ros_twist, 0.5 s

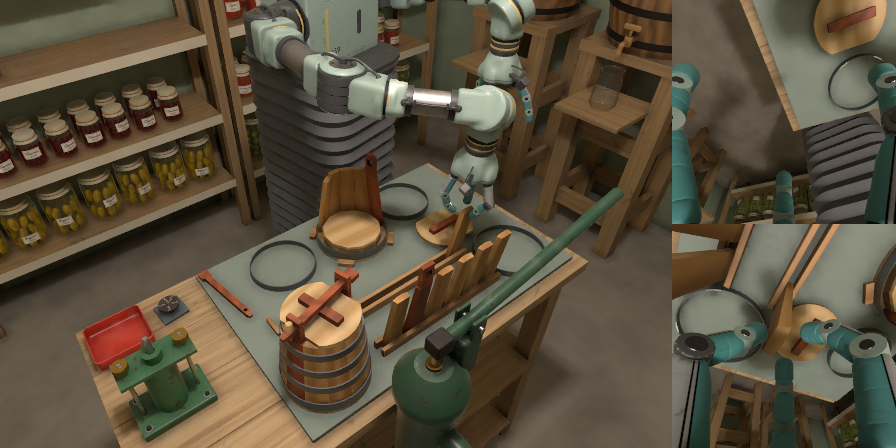R 626 -193 177, -8 2 -100, -98 18 8, 34, tips 0 -25 146, 22 12 146, -21 12 146. L 544 27 276, 0 0 -100, 0 -100 0, 142, tips 0 82 147, 71 -41 147, -71 -41 147. Base. Camera 1027 -977 856, -54 53 -65, 72 69 -4

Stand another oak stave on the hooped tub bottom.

right_twist: {linear: {x: -0.002, y: 0.001, z: -0.029}, angular: {x: 0.00, y: 0.00, z: 0.00}}
right_gripper: {position: 0.015}
right_thumb: {thumb_x: 0.000, thumb_y: 0.020, thumb_z: 0.001}
right_index: {index_x: -0.019, index_y: -0.010, index_z: -0.002}
right_middle: {middle_x: 0.017, middle_y: -0.011, middle_z: -0.002}
left_twist: {linear: {x: 0.000, y: 0.000, z: 0.000}, angular: {x: 0.00, y: 0.00, z: 0.00}}
left_gripper: {position: 0.142}
left_thumb: {thumb_x: 0.000, thumb_y: 0.000, thumb_z: 0.000}
left_index: {index_x: 0.000, index_y: 0.000, index_z: 0.000}
left_middle: {middle_x: 0.000, middle_y: 0.000, middle_z: 0.000}
cmd_vel: {linear: {x: 0.000, y: 0.000}, angular: {z: 0.000}}
